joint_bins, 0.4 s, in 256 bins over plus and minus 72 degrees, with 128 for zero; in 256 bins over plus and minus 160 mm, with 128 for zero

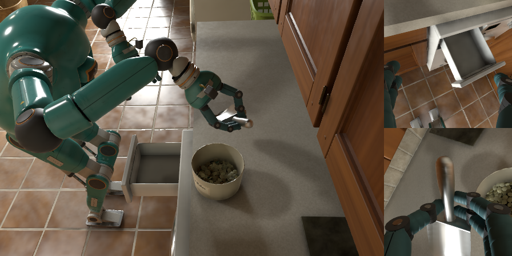R joints 101 90 -51 96 -111 73 1, 664 -414 169, 71 -16 -68, -62 -58 -52, 10, tips 0 -13 145, 12 14 146, -12 14 146. L joints 139 31 -78 117 -105 71 10, 387 -169 87, 43 -41 -81, -45 -87 20, 126, tips 0 75 145, 12 -74 147, -12 -74 147. Torso joints 371. Camera 594 -953 677, -5 71 -70, 100 3 -5

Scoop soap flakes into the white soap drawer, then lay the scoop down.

135 132 125 138 100 159 143 0 128 128 128 128 128 128 128 128 128 128 128 128 128 128 128 128 255 128 128 128 128 128 128 128 128 128 128
